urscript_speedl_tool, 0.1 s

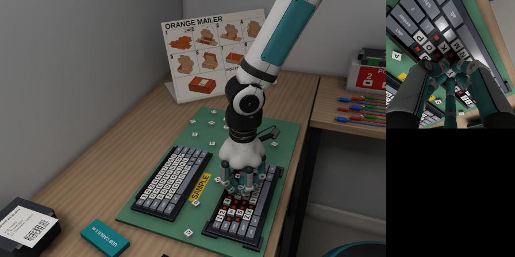R 93 582 614, 0 100 0, -39 0 -92, 17, tips 0 -17 146, 16 -5 146, 10 14 146, -10 13 147, -15 -5 146. Camera 625, -2 55 83, 100 4 0

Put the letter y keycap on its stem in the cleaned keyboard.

speedl(in_tool([0.000, 0.000, 0.000, 0.00, 0.00, 0.00]), a=5)
rq_move(222)
set_thumb([0.000, -0.013, 0.001])
set_index([0.013, -0.006, 0.001])
set_middle([0.000, 0.000, 0.000])
set_ring([0.000, 0.000, 0.000])
set_little([0.000, 0.000, 0.000])
